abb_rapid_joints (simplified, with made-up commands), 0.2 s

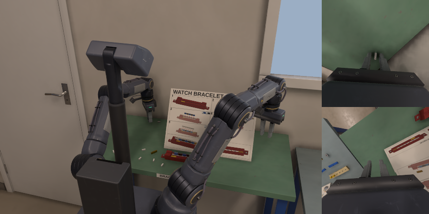R joints 32 8 7 77 -19 87 -1, 383 -473 180, 0 0 -100, 41 91 0, 23. L joints -11 57 -7 49 -12 76 -47, 645 143 18, 3 -4 -100, 84 54 0, 23. Torso joints 483. Base. Camera -766 -379 887, 84 27 -47, 29 -96 -3
T_ROB_R: MoveAbsJ [31.7,7.5,6.9,76.9,-18.9,86.7,-1.4], v10, fine, tool0;
T_ROB_R: g_MoveTo 22.7;
T_ROB_L: MoveAbsJ [-11.5,56.7,-6.8,48.7,-12.2,75.7,-46.7], v10, fine, tool0;
T_ROB_L: g_MoveTo 23.4;
Set_torso [483.3];
Set_base [0.0,0.0,0.0];

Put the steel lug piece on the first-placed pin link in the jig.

T_ROB_L: MoveAbsJ [-11.4,56.9,-6.8,48.4,-12.2,75.9,-46.8], v10, fine, tool0;
T_ROB_L: g_MoveTo 0.4;
